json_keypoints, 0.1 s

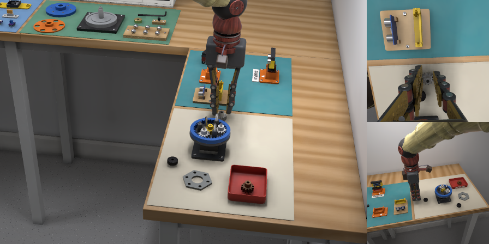R 738 381 33, 0 0 -100, 100 -4 0, 20. Camera 754 -922 849, -7 83 -56, 99 10 2
{"arm": {"points": [737.8, 380.8, 153.2, 717.9, 381.9, 33.2, 757.8, 380.3, 33.2]}}

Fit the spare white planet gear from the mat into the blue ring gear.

{"arm": {"points": [737.8, 380.8, 153.5, 722.8, 381.6, 33.5, 753.0, 380.5, 33.5]}}
